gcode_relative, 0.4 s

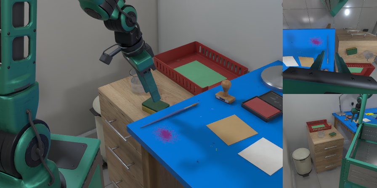R 480 345 362, 24 20 -95, -59 81 2, 46. Camera 680 -633 1013, -19 81 -55, 98 20 -4

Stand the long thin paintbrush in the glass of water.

G91 G1 X16.5 Y-2.4 Z-54.4 A0.7 B-2.7 C5.3 S46.4
